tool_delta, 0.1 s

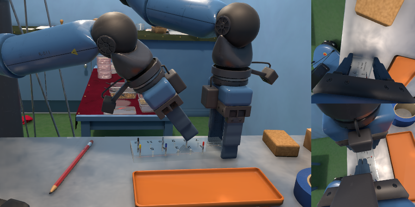R 72 235 535, 61 78 11, 18 0 -98, 2. L 139 260 538, 0 100 0, 18 0 -98, 60. Camera 276, 1 32 95, 100 -4 0

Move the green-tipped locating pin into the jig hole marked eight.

R496500505500500500498 L500500503500500500490
